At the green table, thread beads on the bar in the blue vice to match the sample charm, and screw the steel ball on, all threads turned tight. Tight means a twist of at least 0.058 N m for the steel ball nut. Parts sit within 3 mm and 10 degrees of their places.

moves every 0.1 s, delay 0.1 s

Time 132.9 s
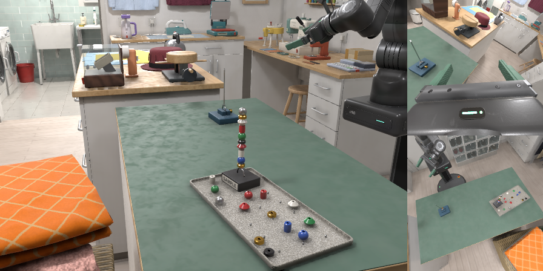C519 R580531595443539572562462569110e659440590

hold
B502502500
B508509500
R500500499 B516518500
B524526500
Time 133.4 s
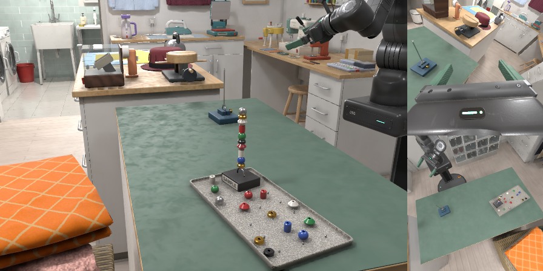C519 R579531592443539572562462569110e659440588

B530533500
B535540500
B539544499
B542547499
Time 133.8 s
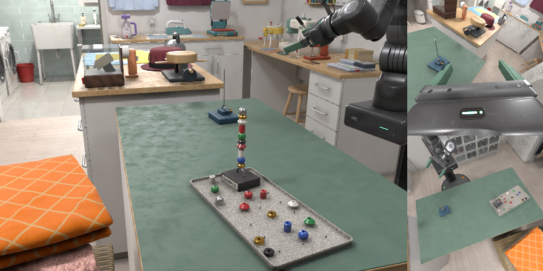C519 R574531572443539572562462569110e654440569

B543548500
B542547500
B540545500
B537541499
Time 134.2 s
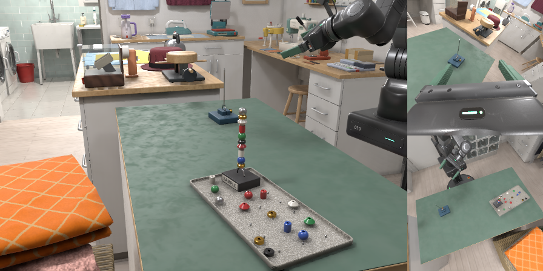C519 R567531544443539572562462569110e647440542

B532535499
B526529500
B519521500
B511512500
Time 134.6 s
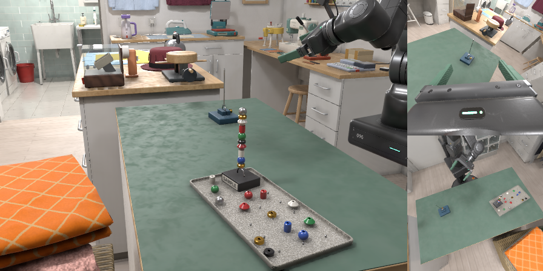C519 R562531525443539572562462569110e641440522

hold
hold
hold
hold
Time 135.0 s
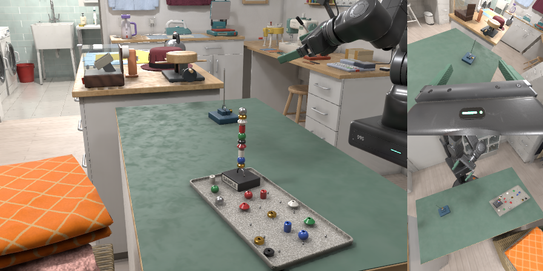C519 R561531523443539572562462569110e640440518

R499502494499499500460
R497505488498497499460
R494509477497495499460
R492513466496494498460
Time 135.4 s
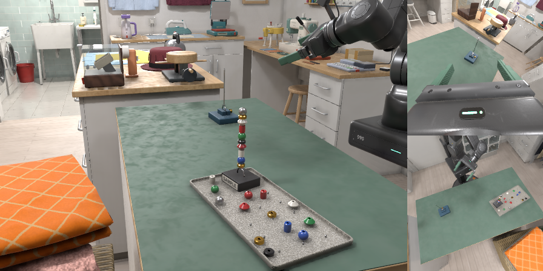C519 R560533519441541570559463572093e640440517

R489517457495492498460
R488518452494490498462
R488519450494489497500
R488519450493489497500
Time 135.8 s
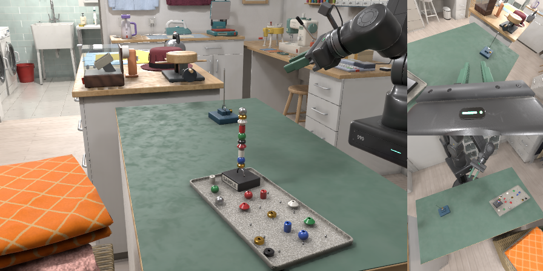C519 R555540500434547558548467581026e635443508

R488519450493490497500
R488519450493490497500
R488519450493489497500
R488519450493489497500
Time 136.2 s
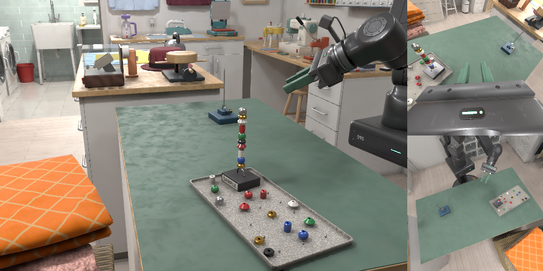C519 R550549477429555543534474590026e631447498

R488518450494489498500
R488518449494489498500
R489518450493489497500
R489518450493489497500
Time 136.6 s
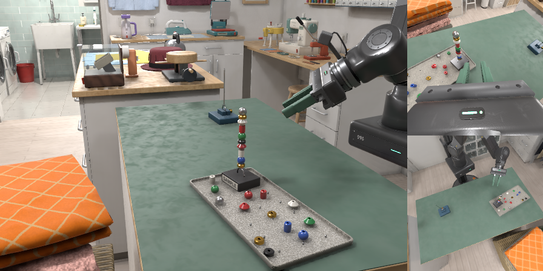C519 R545558454426561526518481596026e626453488

R489518450493489497500
R489518450493490497500
R489518450493490498500
R489517451493489498500
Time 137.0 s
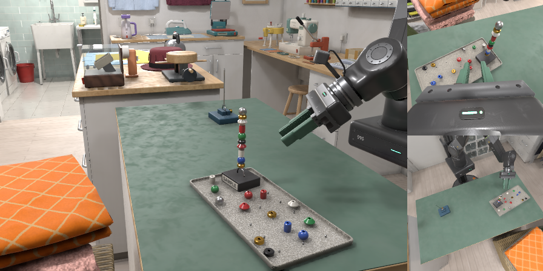C519 R540566432426567509503490599026e622460478

R490514457494490498500
R492511465495492498500
R495508475496494499500
R496505484497496499500
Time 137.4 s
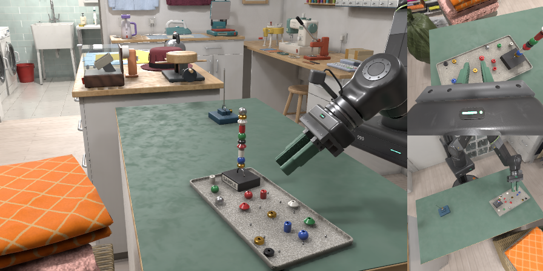C519 R537573414428569494489498599026e617468470

R498503491
R499501496499499500500
R500499499
R500499501
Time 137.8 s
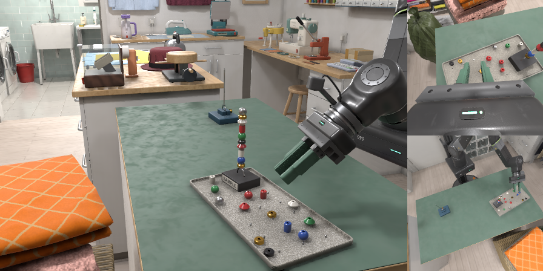C519 R536574410428569491487500599026e616471468

hold
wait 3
R501498503
hold
hold
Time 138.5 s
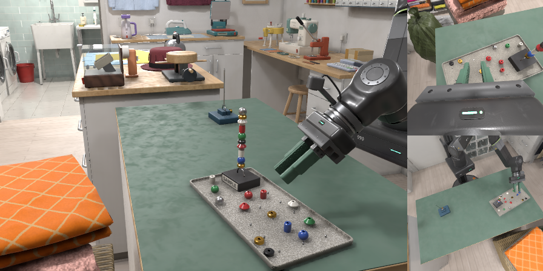C519 R536574410428569490487500599026e616470468

hold
R498501498
R495505494
R491510488
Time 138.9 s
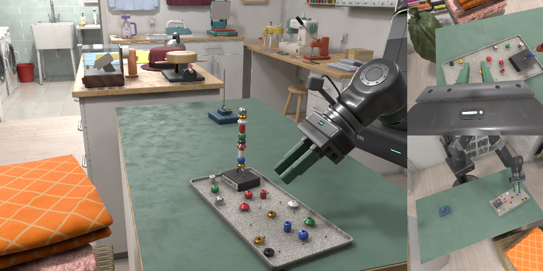C519 R535575409428569490487500599026e616471468

R487514483
R485516480
R485515480
R486514481
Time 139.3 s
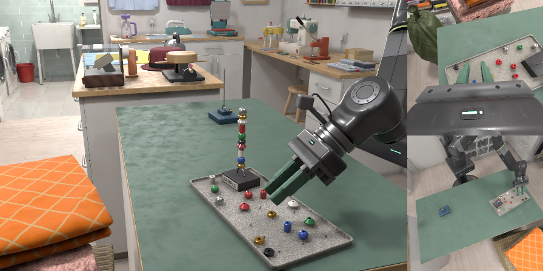C519 R529581401429569491487500599026e612479462

R487513482
R490511486
R493507491
R496503495
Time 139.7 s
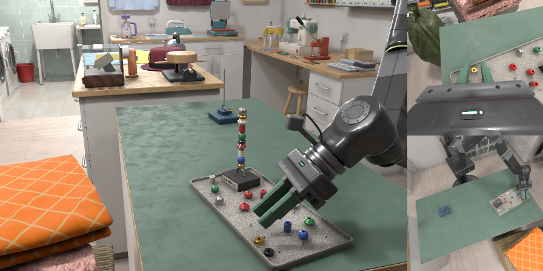C519 R524587393429569491487500599026e609489456

R498501498
hold
hold
hold
R501503502
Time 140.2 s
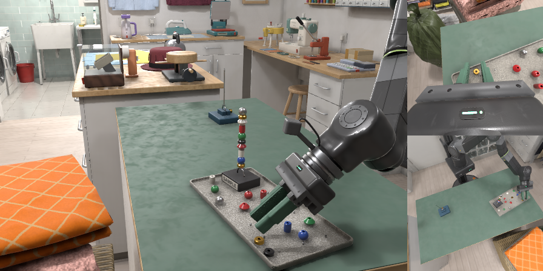C519 R523588392428569490487500599026e608491455

R501508502
R501510502
R500509501
R500508501
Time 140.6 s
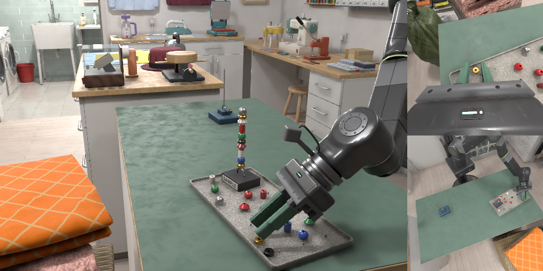C519 R523592392428569490487500599026e607493454

R500508501
R501507501
R501505501
hold
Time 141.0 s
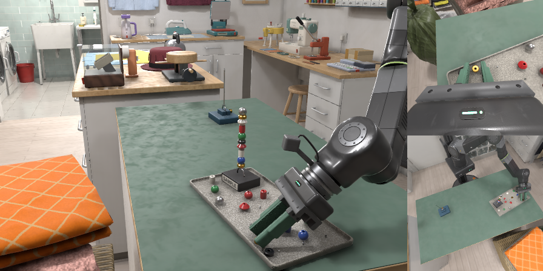C519 R523595392428569490487500599026e606495453

R500500502
R500499502500500500474
R500499501
hold
hold
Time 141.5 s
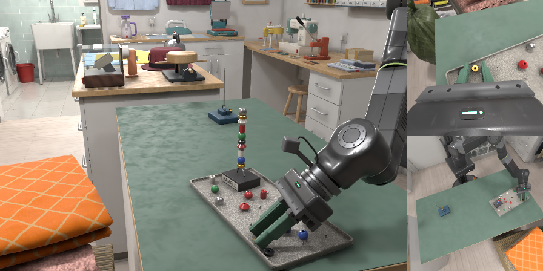C519 R523596392428569490487500599026e606496453

hold
hold
R501498501
R501493501
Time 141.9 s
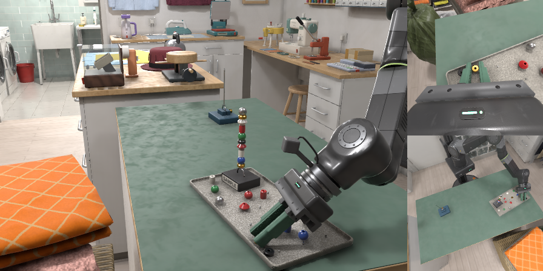C519 R523596392428569490487500599016e606496453

R501486502
R501476505
R502469511
R506471527
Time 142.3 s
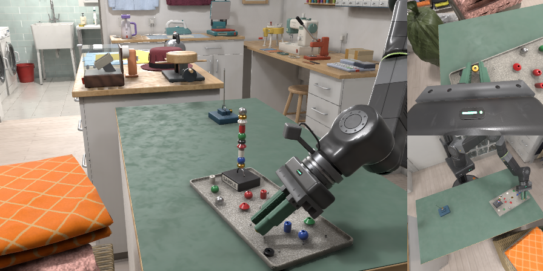C519 R524588393428569490486500599016e607492455

R510476542
R510479550500501500500
R510482552500502500500
R509483552500503500500
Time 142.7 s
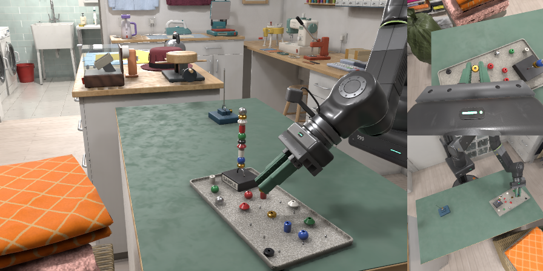C519 R527578412428569491487500599016e610476466

R508483553500504499500
R506484554500505499500
R505484554500505500500
R504485555500506500500
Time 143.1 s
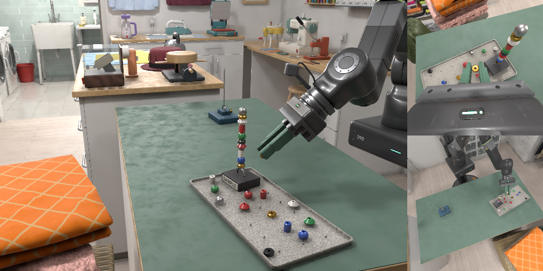C519 R530571435428569495493500600016e612464480

R504486555501507500500
R502487555501508500500
R501487556500509500500
R500488556500510500500
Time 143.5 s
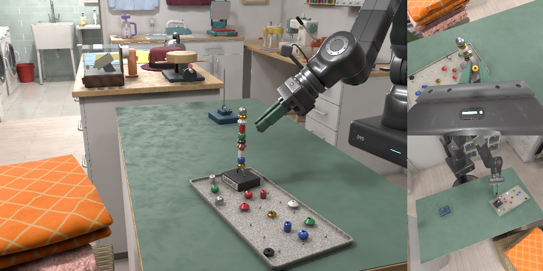C519 R531565459428569503504500600016e614455494

R500488556500511500500
R499489556501512500500
R498490556501512500500
R497491556500513500500
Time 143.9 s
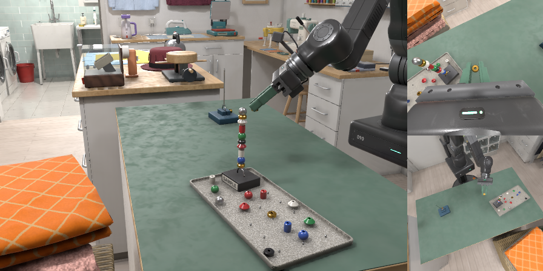C519 R530561483430569515520500598016e617449505

R496491556500513500500
R496491556501513500500
R497490556501513501500
R497490556500514501500
